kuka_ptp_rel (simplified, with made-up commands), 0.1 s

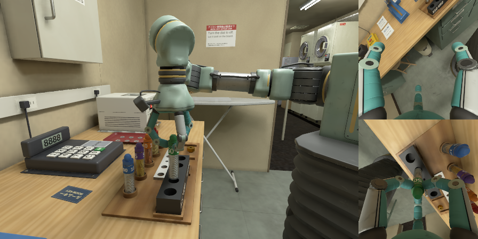R joints 92 49 -73 107 -134 137 -75, 466 -260 138, 0 0 -100, -12 -99 0, 19, tips 0 -19 132, 15 8 132, -15 8 132. L joints 75 58 -25 140 -114 108 -95, 379 179 265, 48 -55 -68, -78 -62 -4, 142, tips 0 82 147, 71 -41 147, -71 -41 147. Torso joints 267. Base. Camera 646 121 308, -44 -86 -23, -89 46 0

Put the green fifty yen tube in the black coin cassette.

R: PTP_REL {A1 -0.22, A2 0.09, A3 0.05, A4 0.16, A5 -0.03, A6 -0.15, A7 0.12}
R: GRIP(4.6)
